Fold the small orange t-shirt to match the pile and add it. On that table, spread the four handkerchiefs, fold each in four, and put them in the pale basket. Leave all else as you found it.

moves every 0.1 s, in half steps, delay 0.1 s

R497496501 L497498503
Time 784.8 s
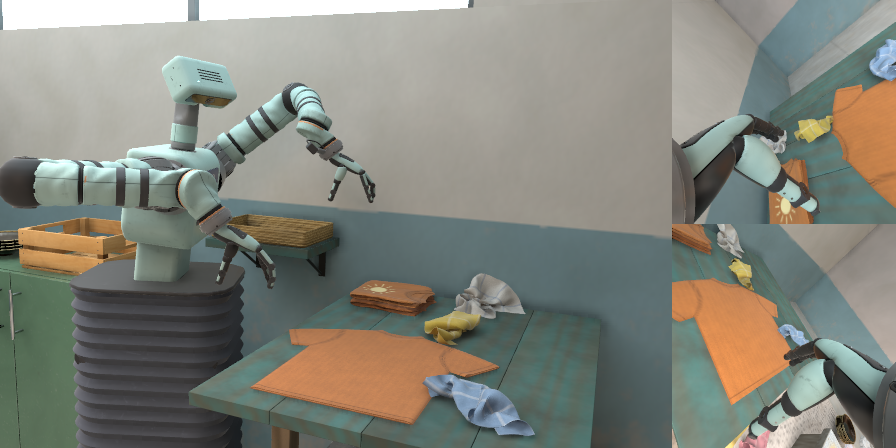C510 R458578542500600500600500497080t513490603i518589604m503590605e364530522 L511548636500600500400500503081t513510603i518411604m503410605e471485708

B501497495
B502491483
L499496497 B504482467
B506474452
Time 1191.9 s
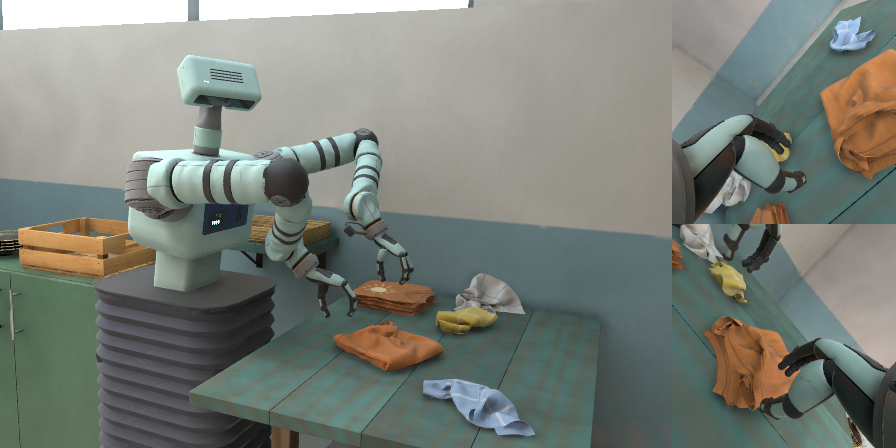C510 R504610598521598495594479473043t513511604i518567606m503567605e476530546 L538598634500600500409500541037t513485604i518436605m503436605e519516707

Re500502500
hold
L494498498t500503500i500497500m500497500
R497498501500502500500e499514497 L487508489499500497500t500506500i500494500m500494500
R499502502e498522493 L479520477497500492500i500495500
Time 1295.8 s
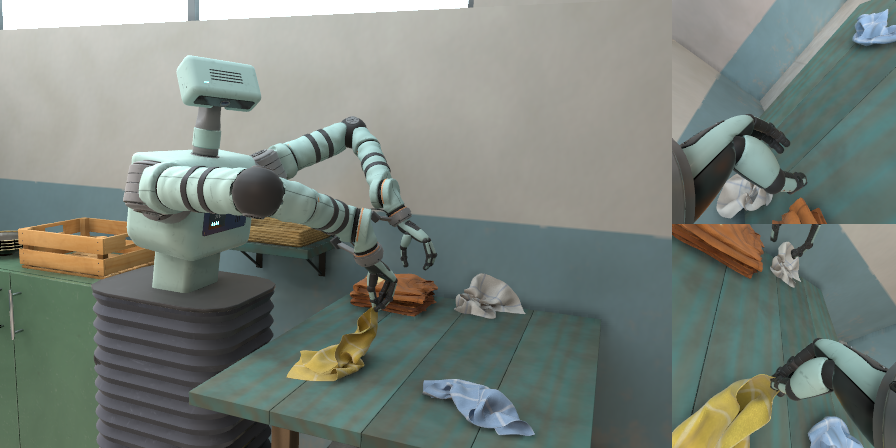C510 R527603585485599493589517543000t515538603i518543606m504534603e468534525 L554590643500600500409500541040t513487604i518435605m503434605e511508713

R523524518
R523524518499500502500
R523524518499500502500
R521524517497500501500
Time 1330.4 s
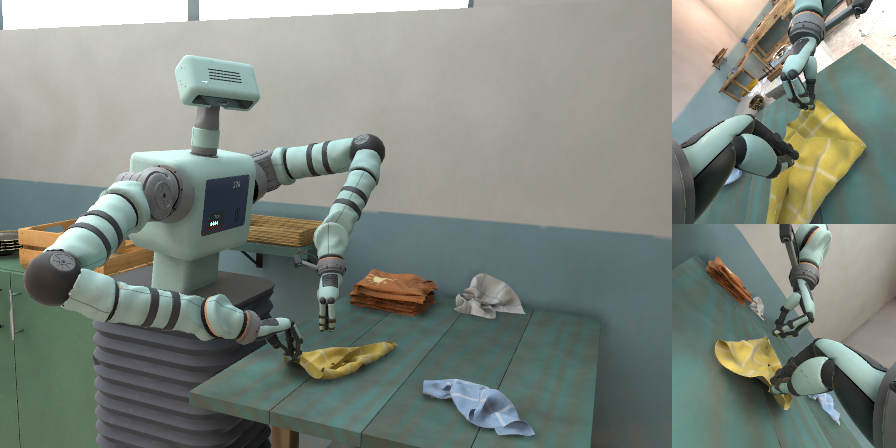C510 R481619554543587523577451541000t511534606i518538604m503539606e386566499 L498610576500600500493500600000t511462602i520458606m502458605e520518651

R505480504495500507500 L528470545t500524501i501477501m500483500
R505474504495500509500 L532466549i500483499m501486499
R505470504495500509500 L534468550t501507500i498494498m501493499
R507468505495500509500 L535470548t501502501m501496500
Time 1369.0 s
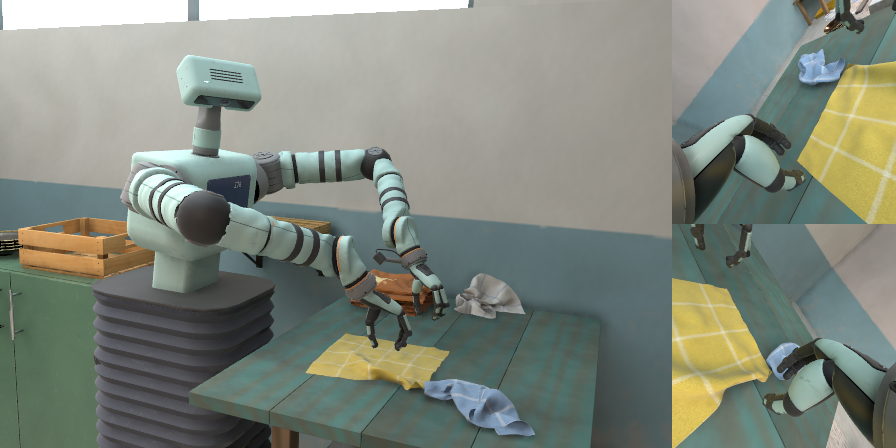C510 R524607547501600500600499501031t513517604i518561605m503561605e444540503 L551608601501600499431501573033t513483604i518438605m503438605e526527682

R423494543501478503500 L406490549501522503500
R429498539502478501500 L413496541501522503500
R435502535502480501500e477496489 L422502534501522503500
R438510532501482503500 L428508530500522500500
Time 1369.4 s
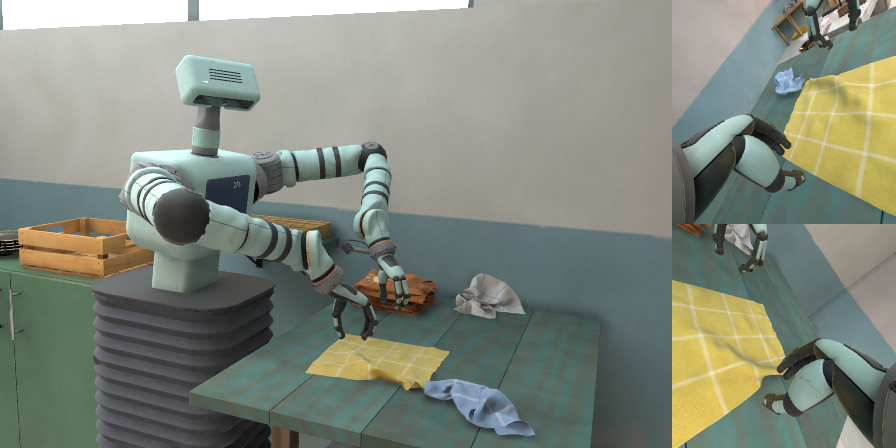C510 R508607555502600500599498517031t513517604i518561605m503561605e437539499 L532607610501600499445501583033t513483604i518438605m503438605e524525694

R442516529500482500500 L429516528500522500500
R442520529500482500500 L430522526499522502500
R445524526500482500500 L434524521499520502500
R457522522502484501500 L444522517500516500500e500518504
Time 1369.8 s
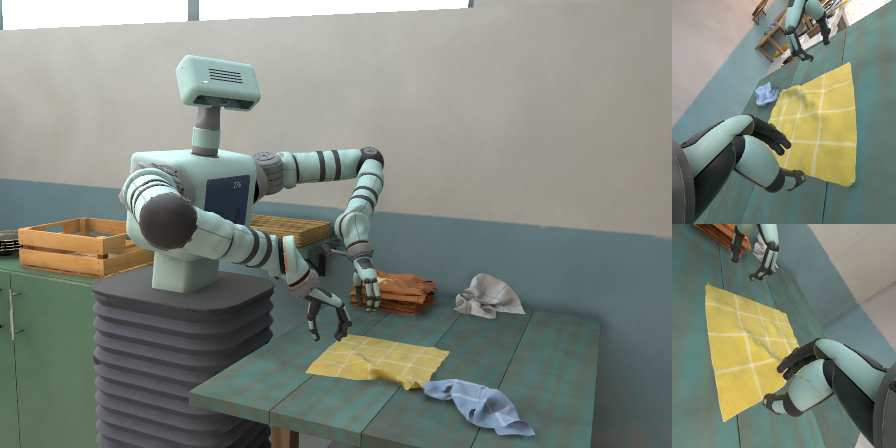C510 R496612561502600500595498530031t513517604i518561605m503561605e432543497 L517612615501600498459502591033t513483604i518438605m503438605e523531700

R471516514502490501500 L461518511500512500500e501514503
R484508507500496500500 L479510505
R494500504500498500500
R497498501 L499498502500502500500
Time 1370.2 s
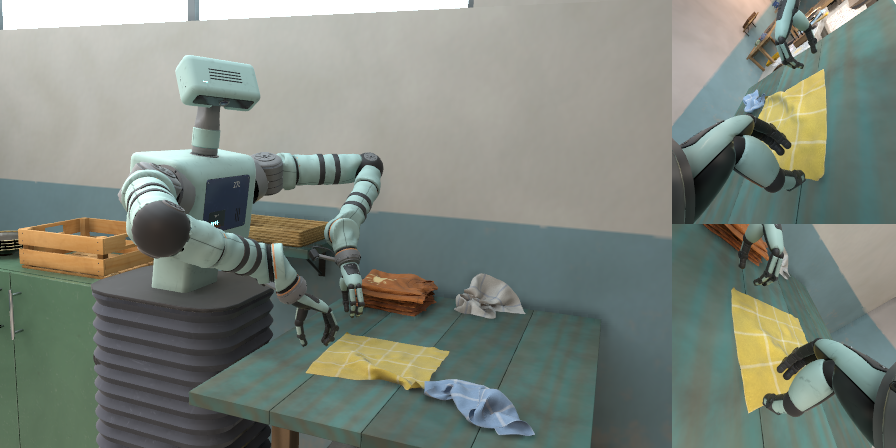C510 R492614563502600500594498535031t513517604i518561605m503561605e430545497 L512614617501600498464502593033t513483604i518438605m503438605e523533700

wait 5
L498498499
hold
hold
hold
R518498492499500504500
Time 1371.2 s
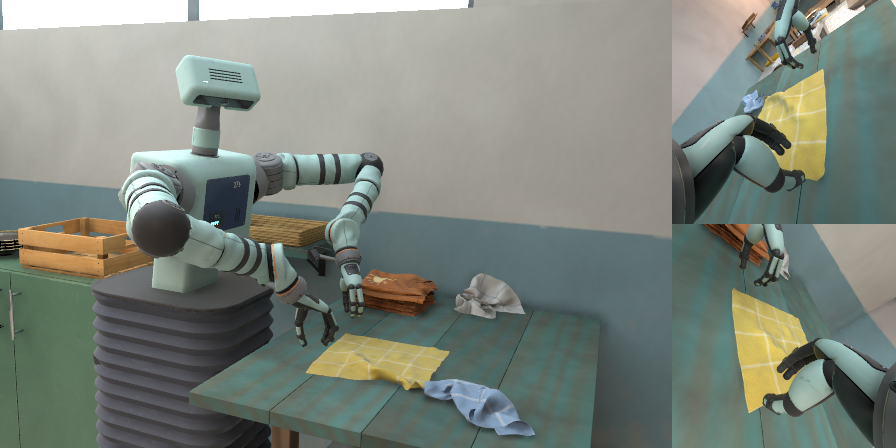C510 R492614563502600501594498535031t513517604i518561605m503561605e430545497 L512615617501600498465502593033t513483604i518438605m503438605e523533700

R541498484498500506500
R561498476496500509500
R572498470496500511500
R571496472496500511500 L499498502
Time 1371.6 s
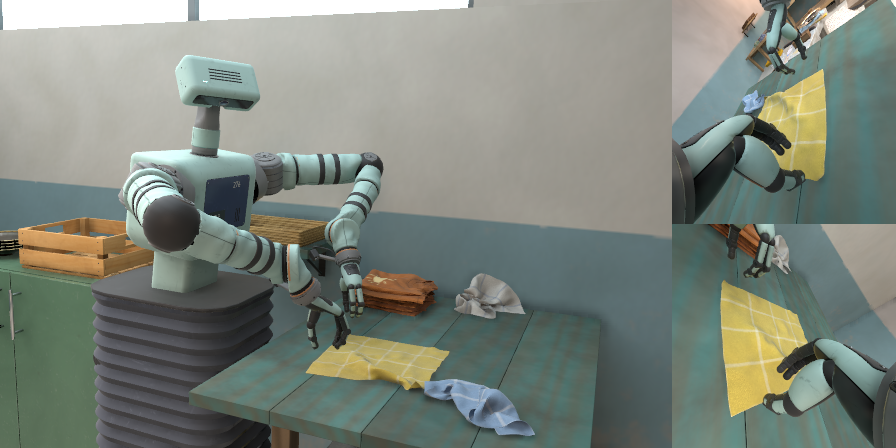C510 R502615559496600499593504535031t513517604i518561605m503561605e438540500 L512615617501600498465502593033t513483604i518438605m503438605e523533700

R563498477494500510500
R550502481494500510500e546486526
R543506484497500507500e541494527
R537514489498500506500
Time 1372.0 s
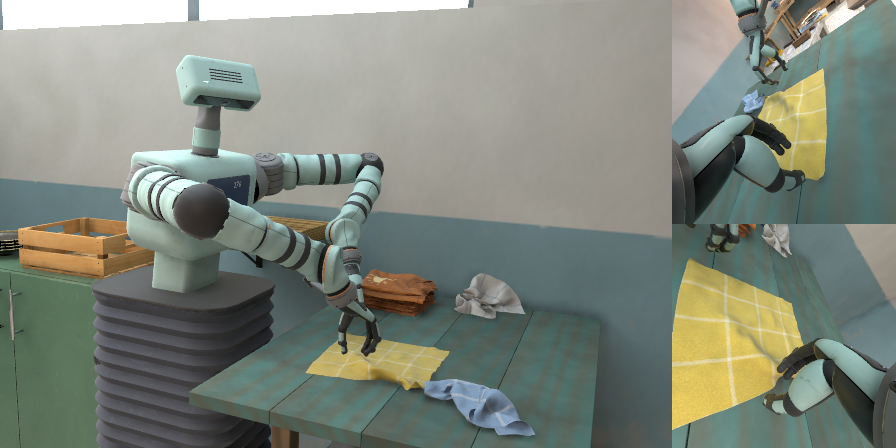C510 R515616553487599495593514535031t513517604i518561605m503561605e448537506 L512615617501600498465502593033t513483604i518438605m503438605e523533700

R530522490
R519526495497500501500
R509524499
R502522501
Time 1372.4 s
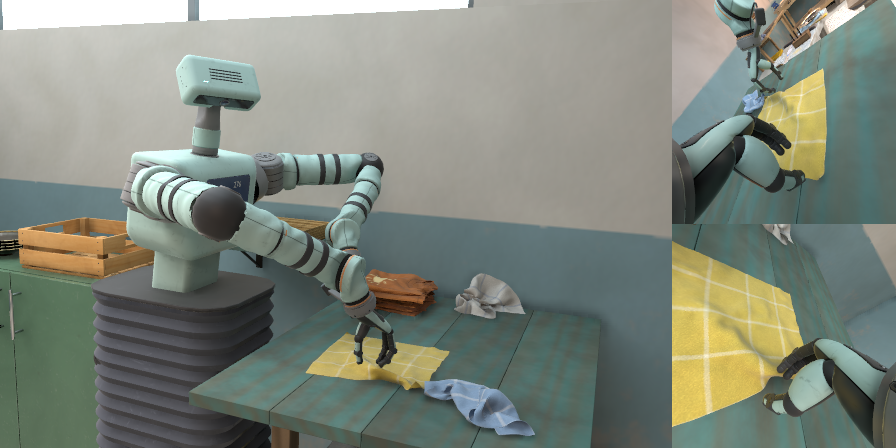C510 R521621552484599494592517535031t513517604i518561605m503561605e452541509 L512615617501600498465502593033t513483604i518438605m503438605e523533700

R498520499
R497518501500502500500
R498514499
R499508497
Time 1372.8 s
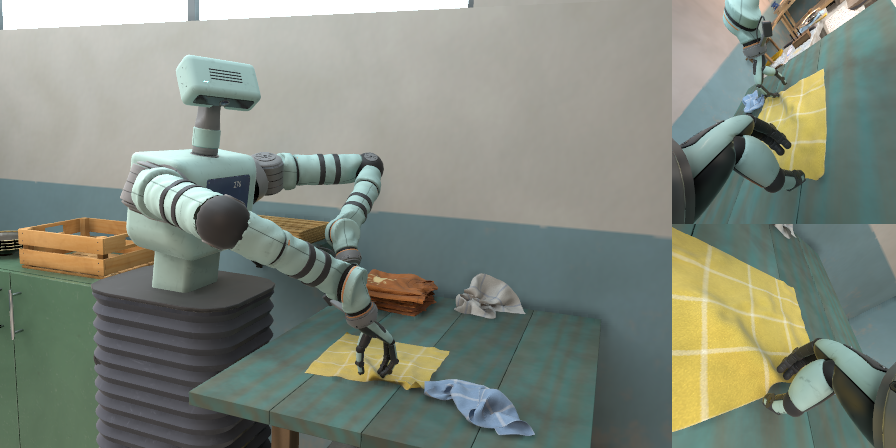C510 R522626552484599494592517534031t513517604i518561605m503561605e453544510 L512615617501600498465502593033t513483604i518438605m503438605e523533700

R501502496
R504498491
R507498488
R503490493
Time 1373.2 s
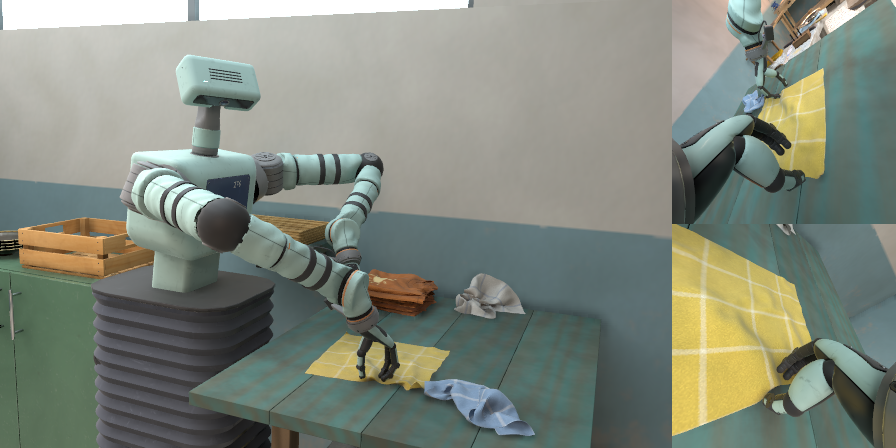C510 R523627550484599494592517534031t513517604i518561605m503561605e453545510 L512615617501600498465502593033t513483604i518438605m503438605e523533700

R496480499501500498500m500501500
R493470502501500496500
R487462506502500494500
R477460510502500494500
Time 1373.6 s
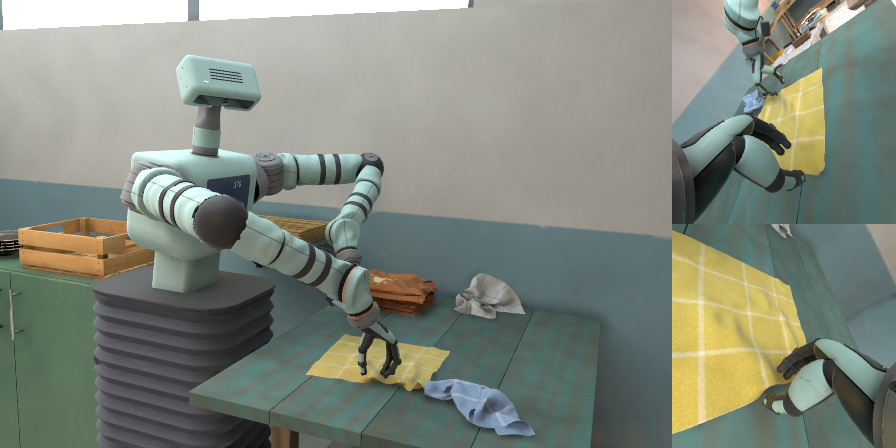C510 R523623549486599495593515535032t513517604i518561605m503562605e451542508 L512615617501600498465502593033t513483604i518438605m503438605e523533700

R463462511503500493500
R443466519504500491500
R424470524504500491500
R421482525504498491500
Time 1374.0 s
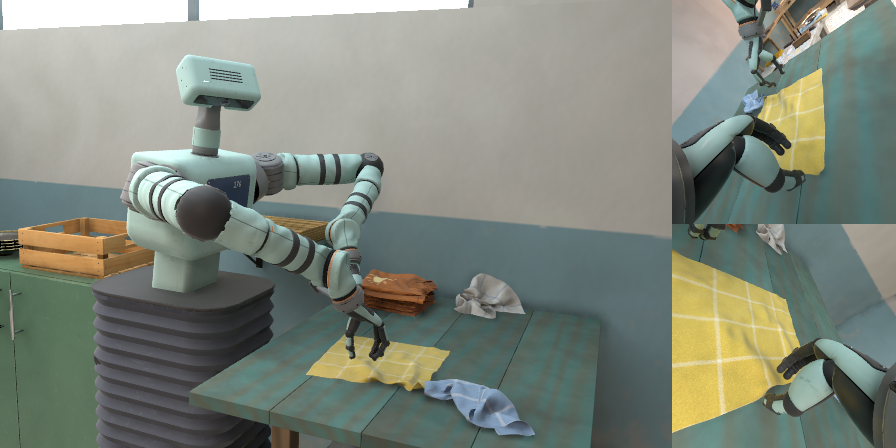C510 R513615553493600497593508535032t513517604i518561605m503562605e441538502 L512615617501600498465502593033t513483604i518438605m503438605e523533700

R429494524503498493500
R433502523504500495500
R437506523503500497500
R450508519501500496500
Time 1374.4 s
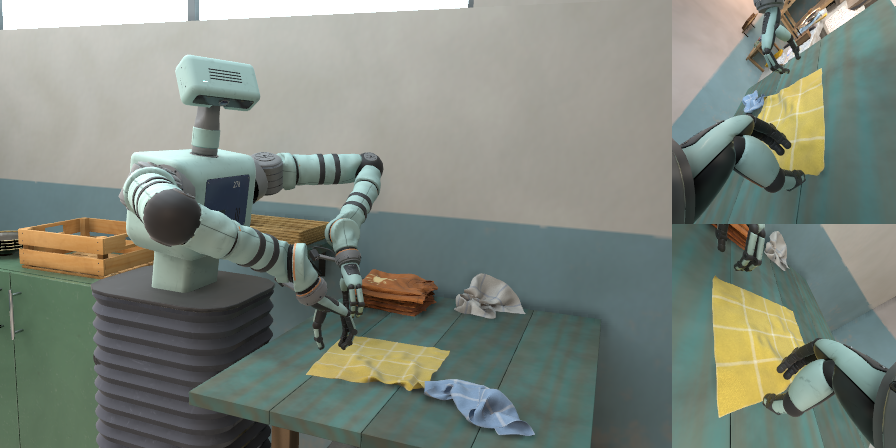C510 R498614558499600499594501535032t513517604i518561605m503562605e431542497 L512615617501600498465502593033t513483604i518438605m503438605e523533700

R466506515
R482502508
hold
hold
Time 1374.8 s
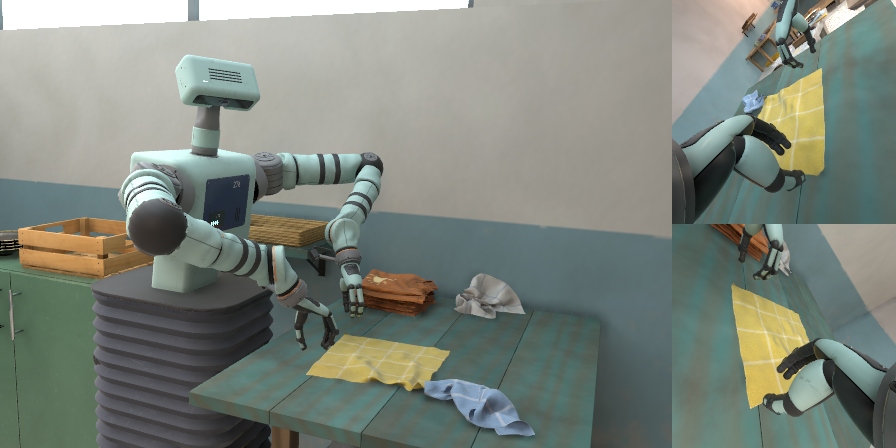C510 R492616560500600500594500535032t513517604i518561605m503562605e429544497 L512615617501600498465502593033t513483604i518438605m503438605e523533700

hold
R496504499500498500500t500499500i500501500m500501500 L496504500i500499500
R495512496 L493512502502500501500
R496516494500496500500 L493520502
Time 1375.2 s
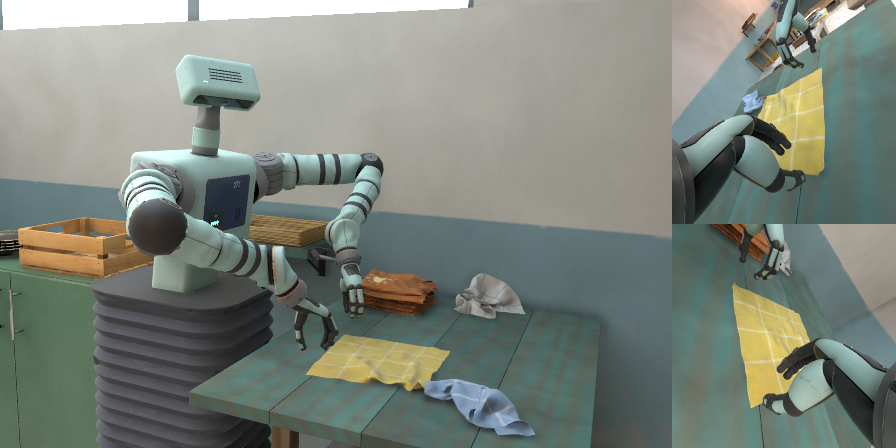C510 R491617560500600500593500536032t513517604i518562605m503562605e428545496 L512616617501600498465502593033t513483604i518438605m503438605e523534700

R496520494500494500500e500504500 L493526502
R495520496500494500500e502506501 L493526502502500501500
R496518499e502510501 L495522502
R498518499500498500500e502512501 L497518501
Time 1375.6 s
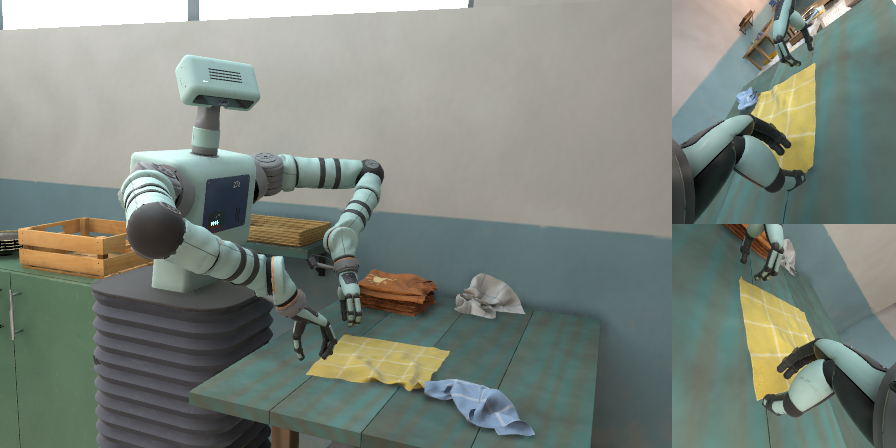C510 R491622559500600500592500540033t513516604i518562605m503563605e428546496 L510622617500600500465500594033t513483604i518438605m503438605e524539698

R498516499e501514503 L497518501
R497514501e501514503 L497516501
R499514502e505514504 L499514502
R500512500e504508501 L499512502
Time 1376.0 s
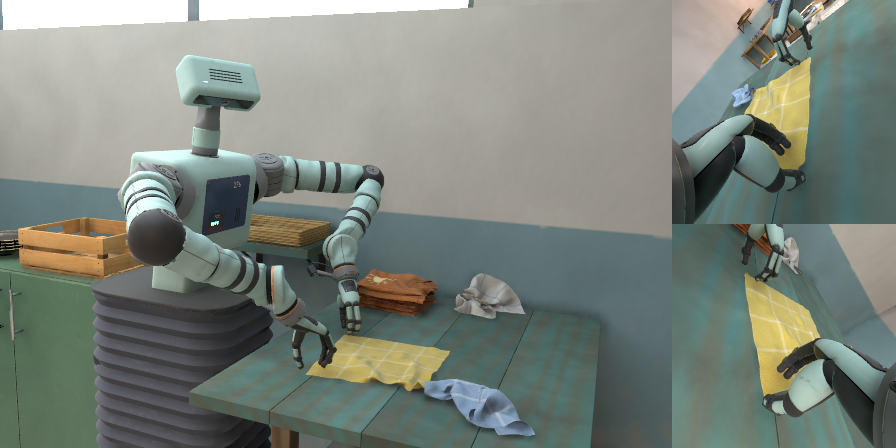C510 R491626559500600500592500540033t513516604i518562605m503563605e428549497 L510626617500600500465500594033t513483604i518438605m503438605e524543698

R497510501 L499510502
R497508501 L497508501
R499504502 L498504499
hold
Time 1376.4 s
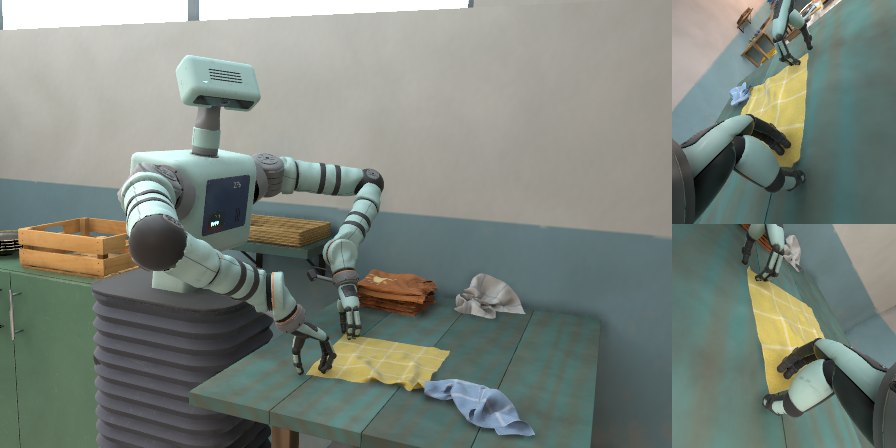C510 R491628559500600500592500540033t513516604i518562605m503562605e429551497 L510628617500600499465501594033t513483604i518438605m503438605e523545698

R498502499 Lt500501500
hold
Ri500501501m500500501 Lm500499500
Rt500502501i500499501m500498501 Lt500498500i500502500m500502500
R500502500t500504500i500496500m500496500 Lt500496500i500504500m500504500
R502502501t500505500i500494500m500495500 L499502497
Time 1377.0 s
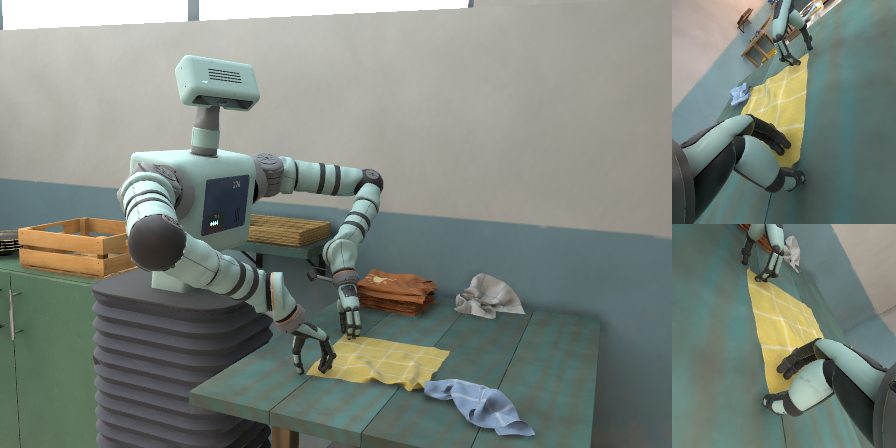C510 R491628559501600500592499540030t513518605i517560606m503561605e429551497 L510628617500600499465501593032t513483604i517439605m503440605e524545698

R502502501t500505500i500494500m500495500 L500502496t500495500i500504500m500504500
R502502501t500504500i500495500m500495500 L501502496i500504500m500504500
R502504501t500504500i500494500m500495500 L501502496t500495500i500504500m500504500
R502504501t500504500i500494500m500495500 L500502496t500495500i500504500m500504500
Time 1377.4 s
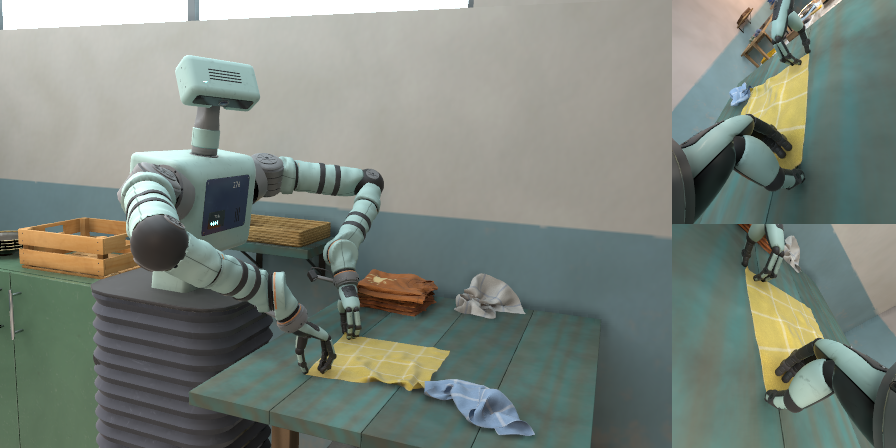C510 R492628559501600500592499540019t513523604i517555606m503554605e430551498 L511628616500600500465500594025t513482605i517444605m503445605e524544697

R501504503t500504500i500494500m500495500 L500502496t500494500i500504500m500504500
R501504503t500504500i500494500m500495500 L501502496i500504500m500504500
R502504501t500504500i500494500m500495500 L502502494t501492499i500504500m500504500
Rt499504500i500494500m500495500 L502504494t501491499i500505500m500504500
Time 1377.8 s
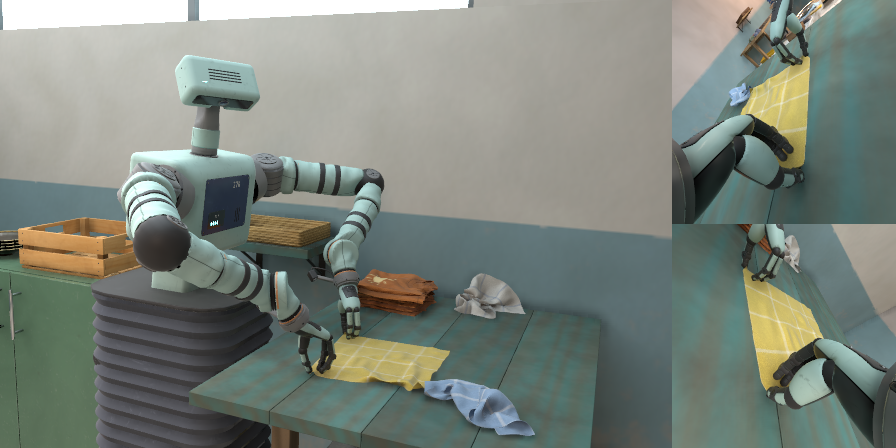C510 R493628560501600500592500540008t513528605i517548606m503548605e431551498 L511628615500600500465500594019t512481605i517448605m503450605e524544696

R500504500t499505500i500493499m500495500 L502504494i500505500m500504500
R502504501t500505500i500495499m500495500 Lt500492499i500505500m500504500
Rt500505500i500499499m500494500 L501504498t500493499i500505500m500505500
R498504499500500500500t500505500m500495500 Lt500494500i500505500m500505500
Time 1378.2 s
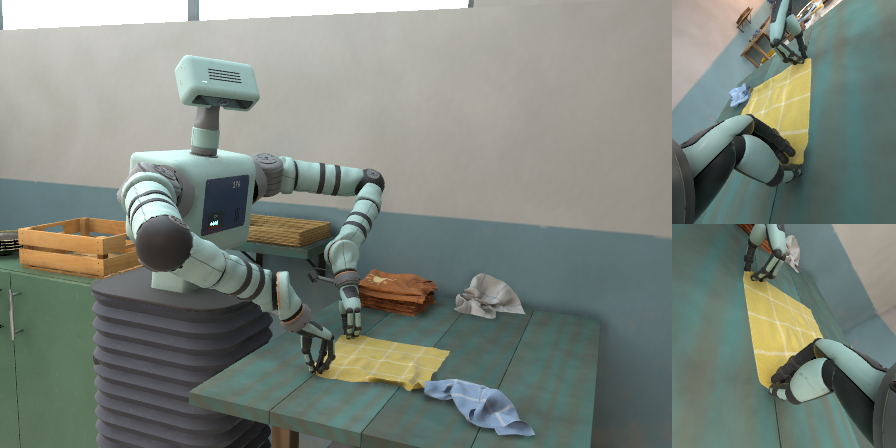C510 R494628560500600500592500540000t513532605i517543605m503542605e431551498 L511628614500600500465500594007t513473604i518454605m503455605e524544695

R498504499t500506500m500496500 Lt500496500i500505500m500505500
Rt500507499m500500499 Lt500496500i500502500m500505500
Rt500508499m500498499 Lt500495500i500500499m500504500
Rt502519492i499490496m501493496 Lt500495500
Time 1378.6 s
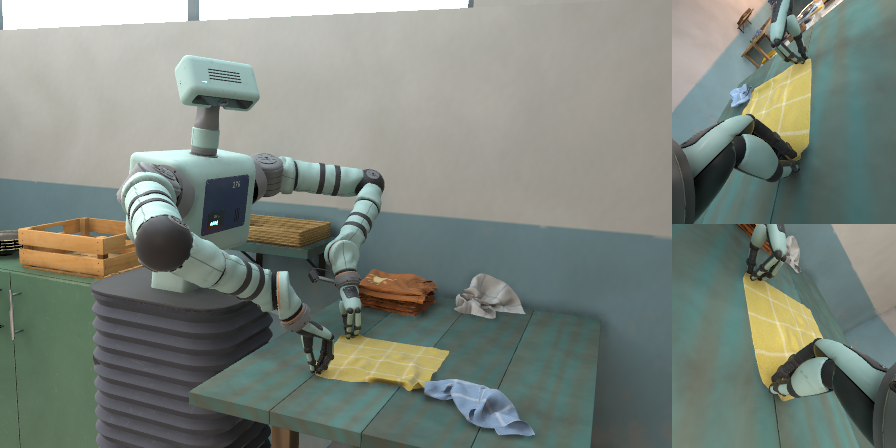C510 R493628560500600500592500540000t513534606i518544605m503542606e431551498 L511628614500600499465501594000t513470605i518456606m503460606e524545695

Rt504533483i498480491m502486494 Lt500494500m500500499
Rt506540474i498474486m502484491 Lt500492500
L499504502t500491499
Lt501487496i499506498m501504498
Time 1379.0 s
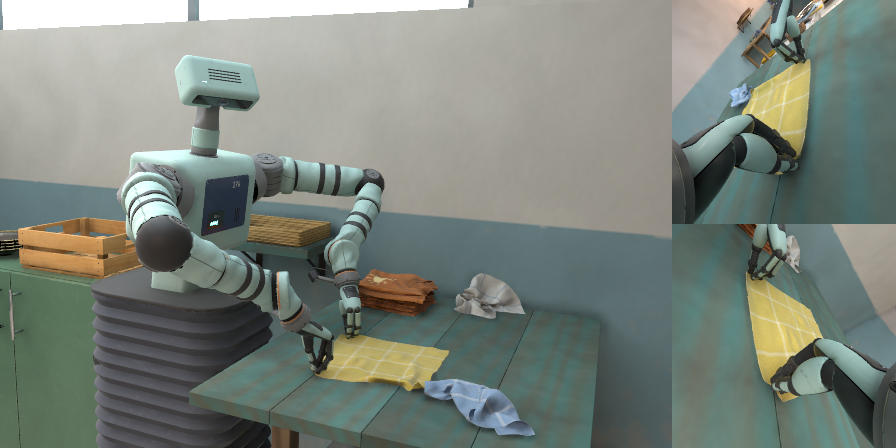C510 R493628560501600500592500540000t512540604i518540605m503539605e431551498 L511628614500600500465500594000t513466606i518454606m503458606e524544695

R498500499t507536476i497478486 L498500499t503473488i498517493m501511495
R496496500 L497496501t505460477i498525487m501516492
R493490502500502500500 L496490500t506458474i496527485m501516491
R488484504 L495484502
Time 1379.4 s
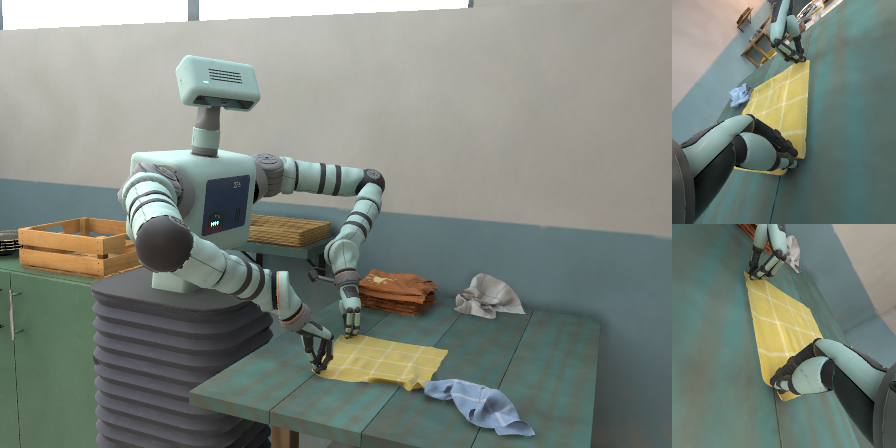C510 R493627560500600500592500540000t511544603i518539604m503537604e431551498 L511627614500600500465500594000t511463605i518459604m504461605e524544695

R487482506500502500500t507531479 L494482504m501514491
R487484506500502500500 L492484503i497520487
R487488506500504500500t507530479 L495486502t507468478
R486488508 L495488502
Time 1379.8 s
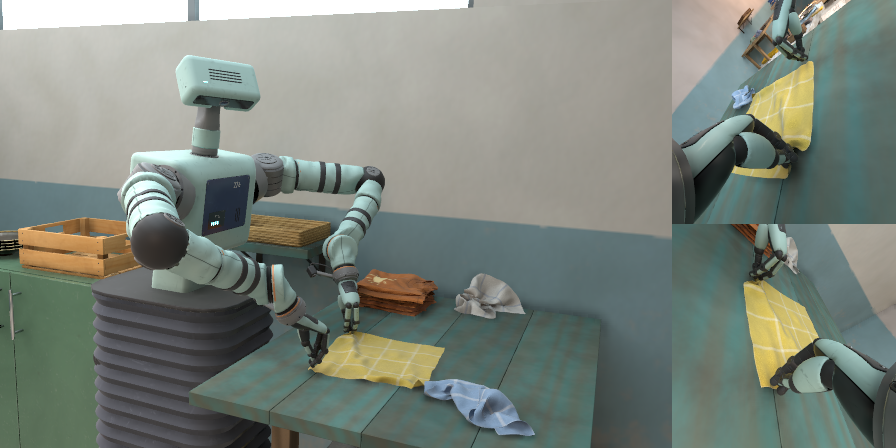C510 R490624561501600500593500538000t511546602i518539604m503537604e429550497 L510624615500600500465500593000t511456603i518462603m503458607e524542696

R485488505500502500500 L495490502
R484490507500502500500t501491503i500504502m500505501 L495490502
R484492509500502500500 L492490503
R484492509500502500500t501492502i501502501m499508503 L492492503
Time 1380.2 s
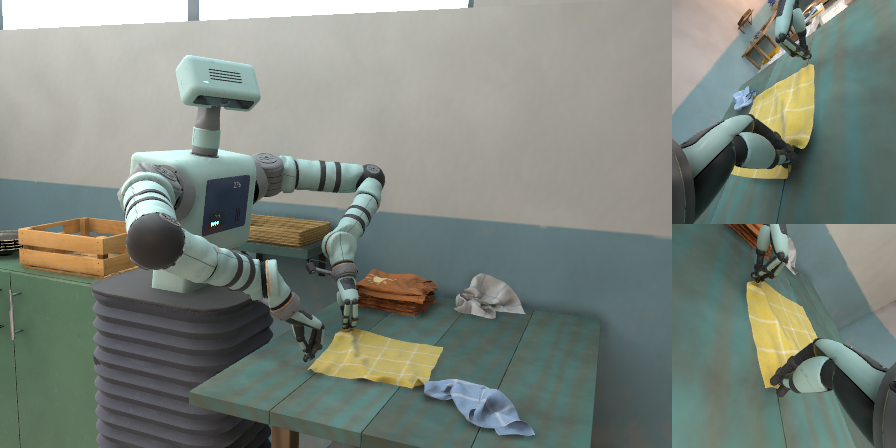C510 R487623563500600500593500536000t511545602i518543606m504533601e427550497 L509623615500600500465500594000t511456603i518462603m503458607e524541697

R485494505t500494501 L495494502
R490496505500502500500 L497494501
R495496502t499494501
Rt499495501i501500500
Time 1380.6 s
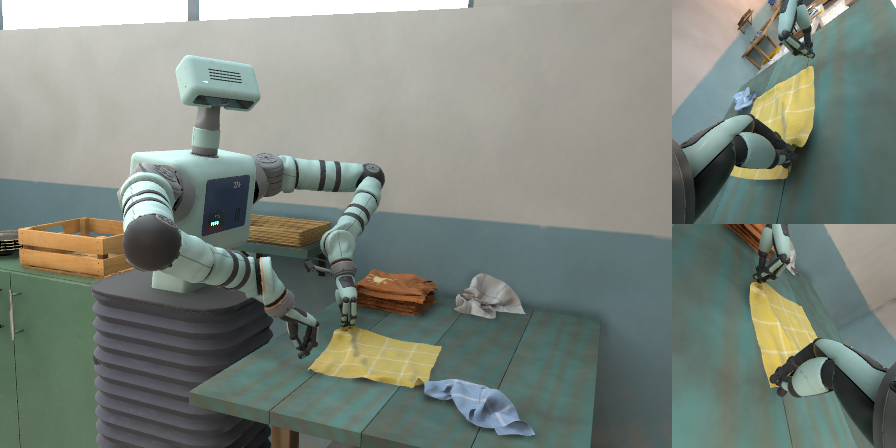C510 R485622563501600500594499535000t512544601i519542605m504533600e426550496 L509622615500600500465500594000t511456603i518462603m503458607e524540697

R497498501t499495501m498507505
Rt498494501i501501500m498508505
hold
Rt498496500i501501500
Rt497494501i501502501
R504498501500498500500t497485503i501510503m497515506
R508496501t496475503i502518504m497525506
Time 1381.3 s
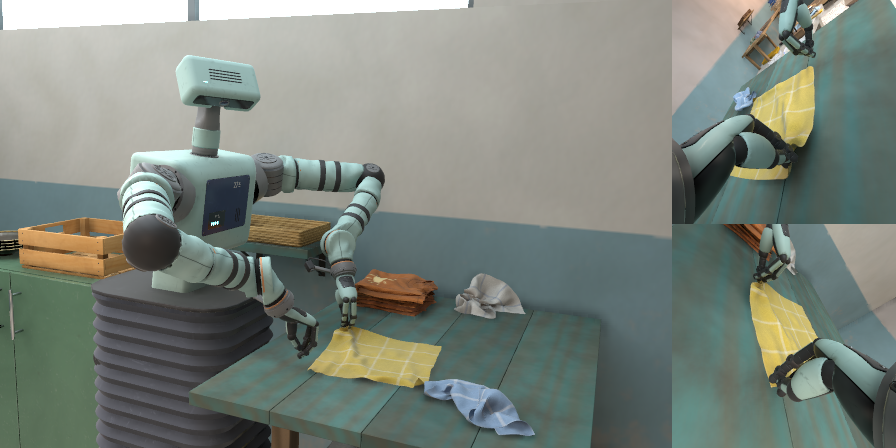C510 R485622563500600500594500535000t513544600i521542605m504533600e427550497 L509622615500600500465500594000t511456603i518462603m503458607e524540697

R511496500500498500500t496471502i502520503m497528506
R512496502501498498500t498480501i499513500m499515501
R510496502501496498500t501491500i499509499m501508499
R510498502t502497501i498505499
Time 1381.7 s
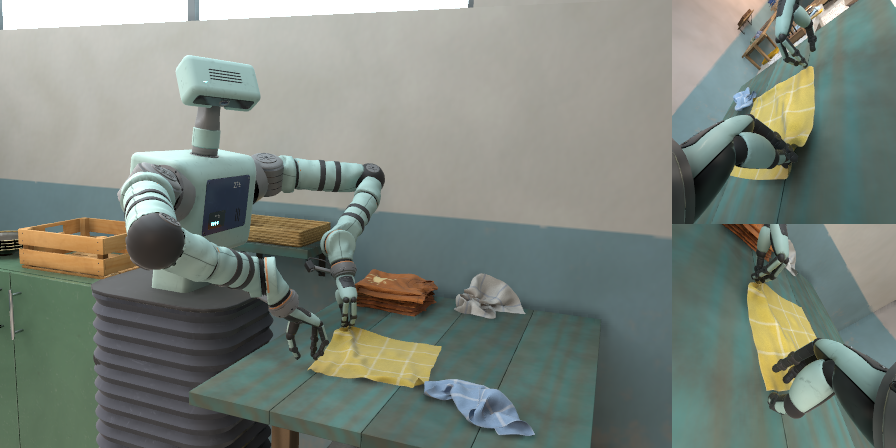C510 R488622563501600500593499537030t509517602i522561608m501559606e428550497 L509622615500600500465500594000t511456603i518462603m503458607e524540697

R510498502500498500500i498501498
R509496504501498498500t501500501m501501500
R509496504501496498500
R510498502i499500500
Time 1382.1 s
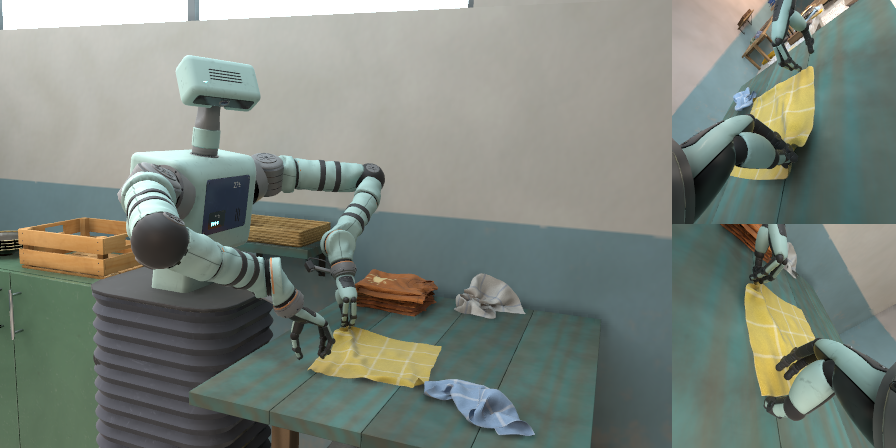C510 R491622564501600501592498539035t511515603i519563606m502562605e430550498 L509622615500600500465500594000t511456603i518462603m503458607e524540697

R509500504t501501501i499500500
R509502505
R509504505t501501501i499499499m501500500
R507506503
